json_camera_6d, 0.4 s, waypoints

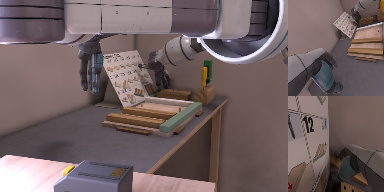R 112 -34 1963, 7 93 36, 46 -35 82, 67, tips 24 43 153, 30 130 153, 6 131 154. L -170 -31 1054, 0 98 21, 38 20 -90, 60, tips 21 -18 154, 29 -98 155, 6 -98 154. Base. Camera 1259, 0 -98 -21
{"right": {"position": [0.112, -0.034, 1.963], "rotation": [-0.888, -0.106, 0.448, 0.455, -0.354, 0.817], "gripper": 0.067, "thumb": [0.024, 0.043, 0.153], "index": [0.030, 0.130, 0.153], "middle": [0.006, 0.131, 0.154]}, "left": {"position": [-0.170, -0.031, 1.054], "rotation": [0.926, -0.076, 0.369, 0.377, 0.198, -0.905], "gripper": 0.060, "thumb": [0.021, -0.018, 0.154], "index": [0.029, -0.098, 0.155], "middle": [0.006, -0.098, 0.154]}, "base": [0.000, 0.000, 0.000]}

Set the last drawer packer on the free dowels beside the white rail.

{"right": {"position": [0.108, -0.031, 1.955], "rotation": [-0.887, -0.107, 0.449, 0.456, -0.348, 0.819], "gripper": 0.058, "thumb": [0.025, 0.044, 0.152], "index": [0.030, 0.120, 0.156], "middle": [0.006, 0.129, 0.154]}, "left": {"position": [-0.170, -0.031, 1.053], "rotation": [0.926, -0.076, 0.369, 0.377, 0.198, -0.905], "gripper": 0.059, "thumb": [0.022, -0.018, 0.154], "index": [0.029, -0.098, 0.155], "middle": [0.006, -0.098, 0.154]}, "base": [0.000, 0.000, 0.000]}
